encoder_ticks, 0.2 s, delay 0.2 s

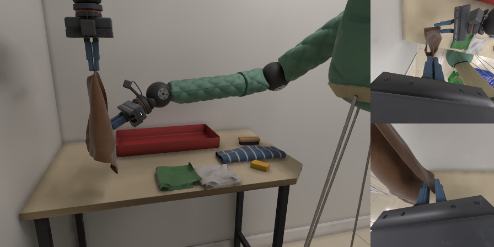R joints 55 8 -84 86 68 -24 -14, 697 384 177, 12 90 -43, 99 -14 0, 14. L joints 77 73 -78 119 86 -91 18, 644 424 372, 0 0 -100, -47 -88 0, 3. Torso joints 865. Base. Camera -55 697 417, 73 -62 -28, -65 -76 0
2676,2143,1094,3029,2821,1780,1891,14,2923,2882,1159,3407,3028,1013,2248,3,865,0,0,2048

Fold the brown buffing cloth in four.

2675,2143,1094,3028,2823,1784,1886,7,2923,2882,1159,3407,3028,1013,2248,5,865,0,0,2048
